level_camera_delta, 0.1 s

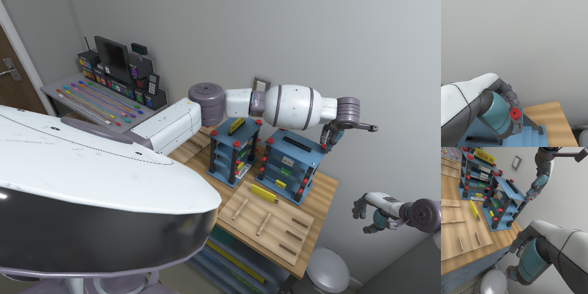R 522 694 415, 0 100 1, -3 -1 100, 31, tips 22 32 153, 33 84 154, 9 83 154. L 469 619 718, 1 100 -1, -27 -1 -96, 34, tips 21 -30 153, 34 -85 154, 9 -85 155. Base. Camera 890, 3 67 74, 100 -5 0

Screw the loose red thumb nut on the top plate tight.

R500500500500500500499t500500500i500500500m500500500 L501500500501450501500t500500500i500500500m500500500 B500500500
